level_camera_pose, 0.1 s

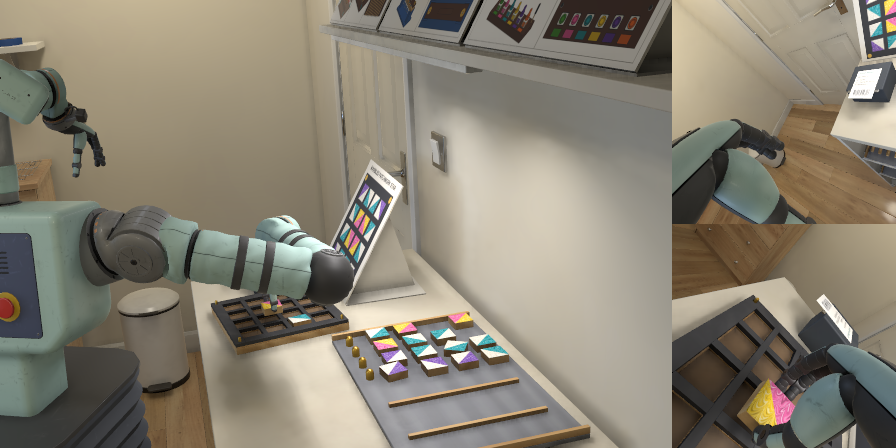R -191 656 1606, 1 100 0, -30 0 95, 35, tips 13 15 104, 18 63 105, 3 63 105. L -547 338 1646, 0 100 0, -24 -1 -97, 81, tips 13 10 103, 18 -89 104, 3 -90 105. Base. Camera 717, -2 29 96, 100 8 0
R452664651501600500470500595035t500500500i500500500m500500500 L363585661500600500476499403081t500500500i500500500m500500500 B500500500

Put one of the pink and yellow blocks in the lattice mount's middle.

R450665652500600500465500594020t501515497i499492498m500496499
